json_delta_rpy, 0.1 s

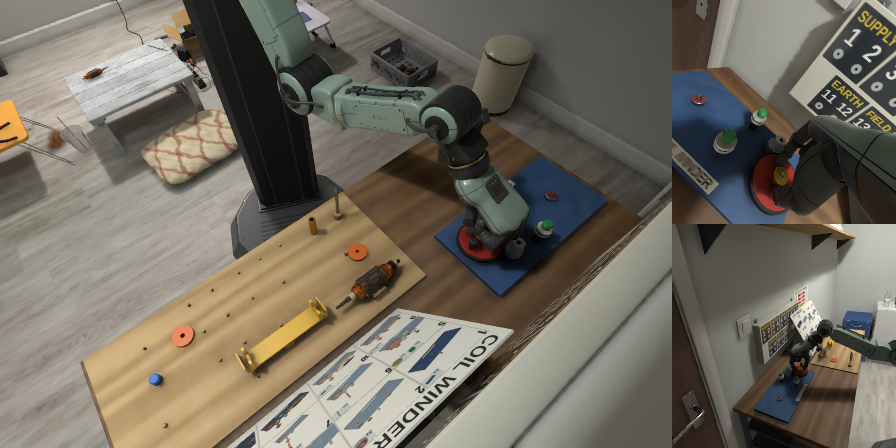R 608 369 60, 0 0 -100, 85 53 0, 16, tips 13 32 148, 27 80 150, 8 54 84, -13 50 74. Base. Camera 902 35 673, -54 9 -84, 23 97 -5

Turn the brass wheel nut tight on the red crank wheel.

{"arm": {"grip": 0.04, "thumb": {"thumb_x": -2.4, "thumb_y": 2.5, "thumb_z": 0.3}, "index": {"index_x": 1.9, "index_y": -1.6, "index_z": 0.1}}}
